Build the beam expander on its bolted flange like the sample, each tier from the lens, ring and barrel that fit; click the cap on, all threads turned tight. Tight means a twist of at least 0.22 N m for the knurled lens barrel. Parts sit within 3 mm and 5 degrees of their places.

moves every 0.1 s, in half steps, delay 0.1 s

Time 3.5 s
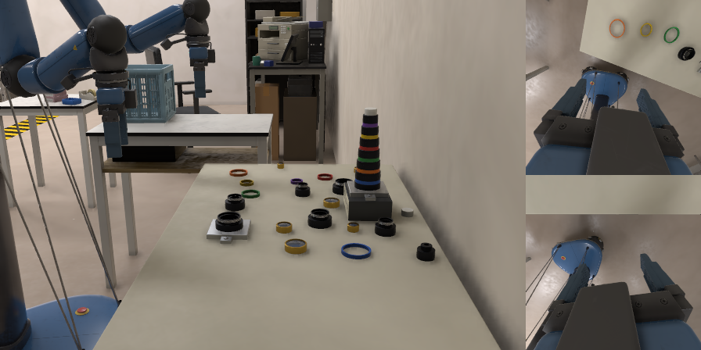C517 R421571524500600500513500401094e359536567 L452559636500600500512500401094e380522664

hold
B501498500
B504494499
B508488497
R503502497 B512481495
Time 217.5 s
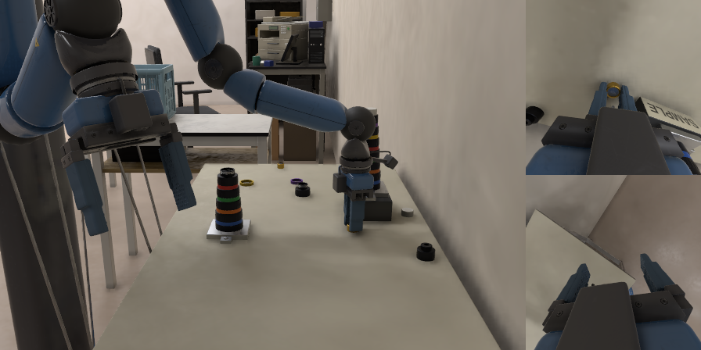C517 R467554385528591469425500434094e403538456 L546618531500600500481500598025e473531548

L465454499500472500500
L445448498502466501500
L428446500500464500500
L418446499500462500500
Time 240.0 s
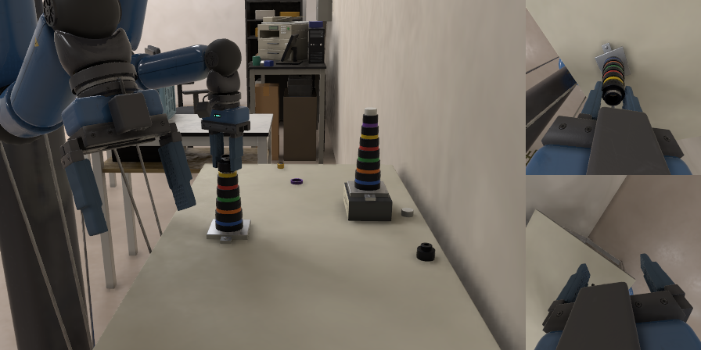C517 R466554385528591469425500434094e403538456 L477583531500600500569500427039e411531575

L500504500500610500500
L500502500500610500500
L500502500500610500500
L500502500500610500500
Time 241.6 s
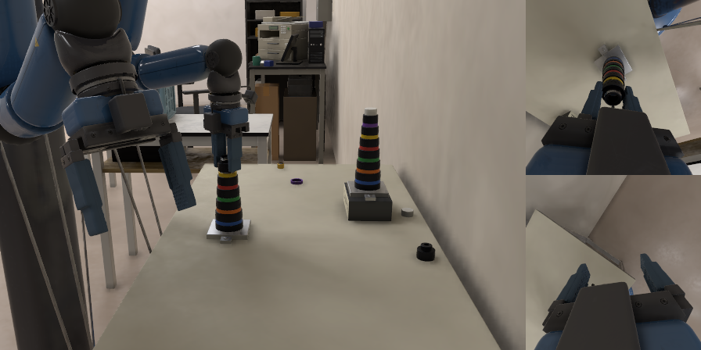C517 R466554385528591469425500434094e403538456 L477583531500600500448500586039e411531575

L500502500500610500500
L500502500500610500500
L500502500500602500500
L500502500500564500500
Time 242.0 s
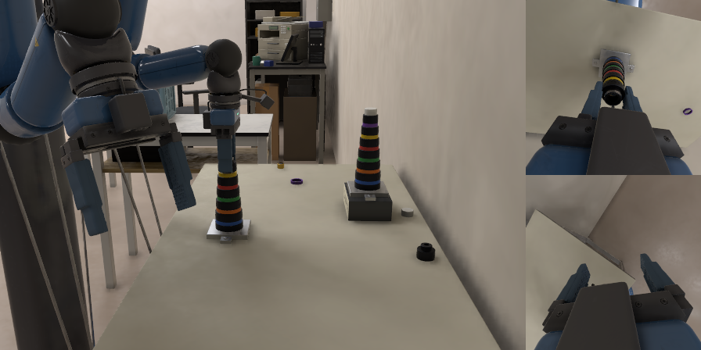C517 R466554385528591469425500434094e403538456 L477583531500600500527500596039e411531575

hold
L500502500500504500500
hold
L500502500500500500510
L500502500500500500508
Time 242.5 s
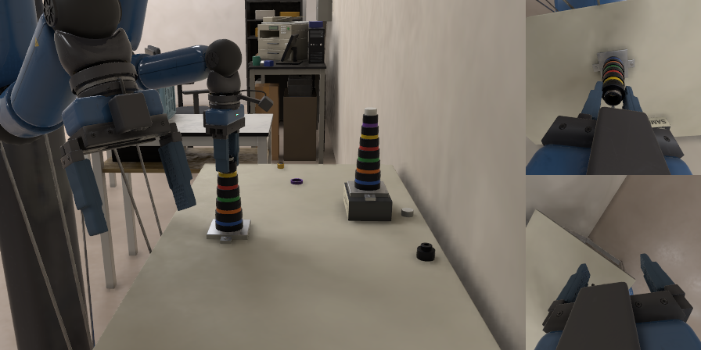C517 R466554385528591469425500434094e403538456 L477583531500600500536500593039e411531575

hold
hold
L500500500500492500500
L500500500500454500500
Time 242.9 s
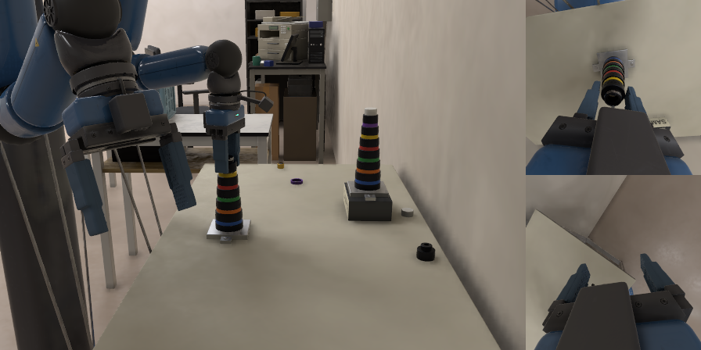C517 R467554385528591469425500434094e403538456 L477584531500600500535500594047e411531575

L498500499500414500500
L498498499500396500500
L500498500500392500500
L500500500500390500500
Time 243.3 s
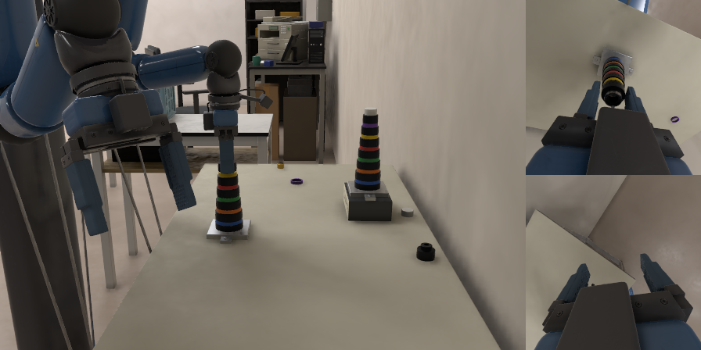C517 R467554385528591469425500434094e403538456 L477583531500600500471500596047e411531575

L500500500500390500500
L500500500500392500500
L500500500500392500500
L500500500500392500500
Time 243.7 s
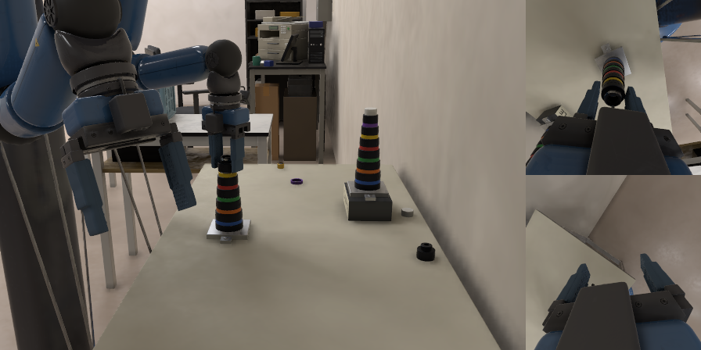C517 R467554385528591469425500434094e403538456 L477583531500600500410500543047e411531575

L500500500500390500500
L500500500500390500500
L500500500500392500500
L500500500500392500500
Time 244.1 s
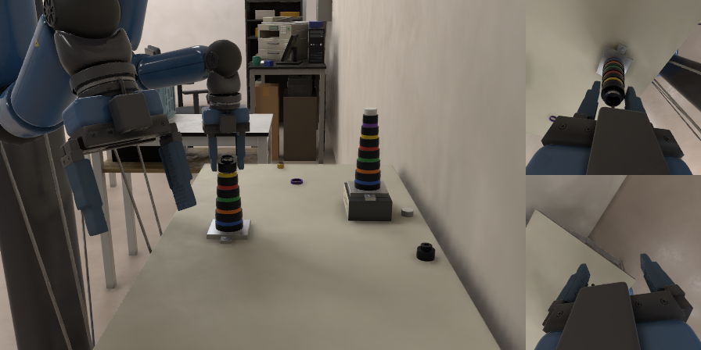C517 R467554385528591469425500434094e403538456 L477584531500600500408500461047e411531575

L500500500500392500500
L500498500500392500500
L500498500500392500500
L500500500500392500500
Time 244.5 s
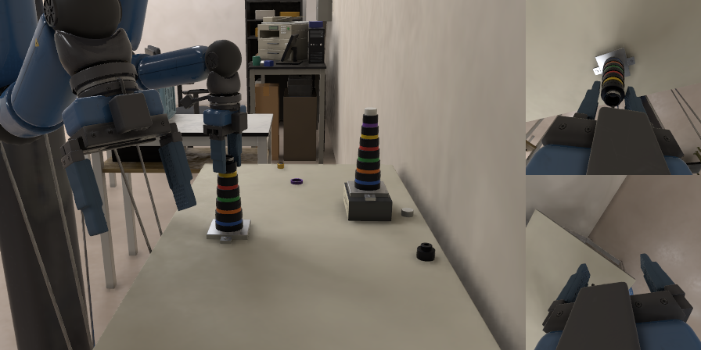C517 R467554385528591469425500434094e403538456 L477583531500600500467500406047e411531575

L500500500500392500500
L500500500500390500500
L500500500500390500500
L500500500500392500500
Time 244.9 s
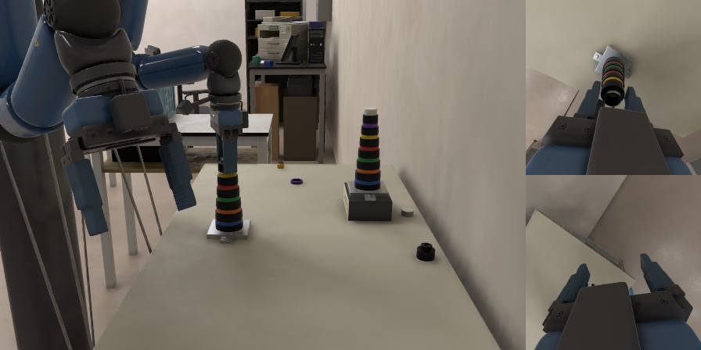C517 R467554385528591469425500434094e403538456 L477584531500600500549500413047e411531575

L500500500498392499500
L500500500498392499500
L500498500500392500500
L500498500500392500500
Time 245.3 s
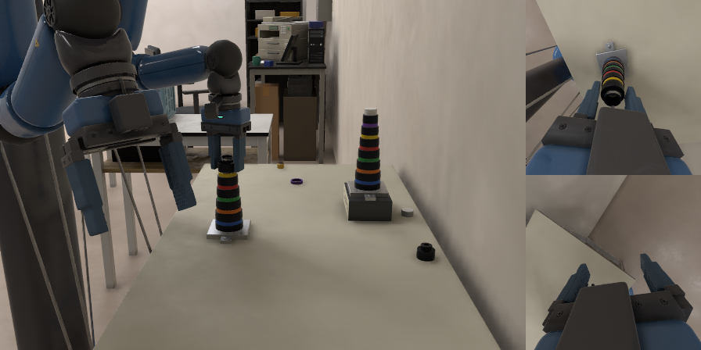C517 R467554385528591469425500434094e403538456 L477584531500600500597500477047e411531575

L500500500500390500500
L498500499500390500500
L498500499500400500500
L500500500500438500500
